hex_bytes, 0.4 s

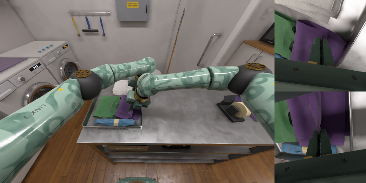R -30 425 295, -36 92 11, 93 37 0, 4. L -28 426 400, -36 93 -5, 93 36 0, 3. Base. Head 0 45. Camera 476, 0 71 71, 100 0 0

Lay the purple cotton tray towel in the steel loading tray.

7E389187C81D7FF802F357F489087782080081AF4D800800800800800
